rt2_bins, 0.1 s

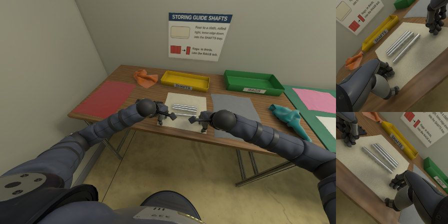R 502 -88 867, 2 0 -100, 98 18 2, 35, tips 15 22 124, 21 72 125, 4 72 125, -12 73 122, -27 75 109. L 503 126 866, 2 0 -100, -99 17 -2, 36, tips 15 -21 124, 21 -72 125, 4 -73 125, -13 -73 122, -28 -75 110. Base. Head 12 48. Camera 127 17 1365, 65 14 -74, 21 -98 0

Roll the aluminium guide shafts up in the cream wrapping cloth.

0 128 128 127 128 128 128 159 128 128 128 128 128 128 128 128 128 128 128 128 128 128 128 128 128 128 128 128 128 159 128 128 128 128 128 128 128 128 128 128 128 128 128 128 128 128 128 128 128 128
